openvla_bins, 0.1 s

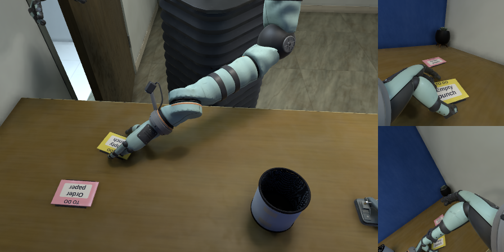R -281 -259 582, 66 71 -25, -74 56 -38, 81, tips 13 -10 103, 18 89 104, 3 90 105. L -177 45 673, -70 21 68, 38 -70 61, 47, tips 12 1 103, 13 -80 104, 5 -37 62. Camera 545, -1 -66 -75

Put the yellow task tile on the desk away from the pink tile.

128 128 128 128 128 128 255 128 128 128 128 128 128 128 128 128 127 129 129 128 128 128 136 128 126 126 128 130 126 128 128 128
